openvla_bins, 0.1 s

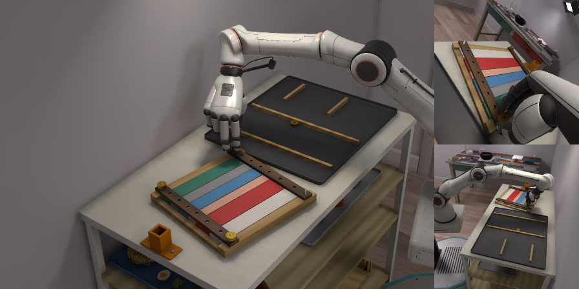R 50 -8 1929, 5 83 55, -25 55 -80, 16, tips 22 48 176, 34 84 178, 9 86 178, -14 61 79, -31 59 72. Base. Camera 1132, -4 -83 -55

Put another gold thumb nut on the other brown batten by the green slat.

128 129 129 128 128 128 2 128 128 128 128 128 128 128 128 128 128 128 128 128 128 128 128 128 128
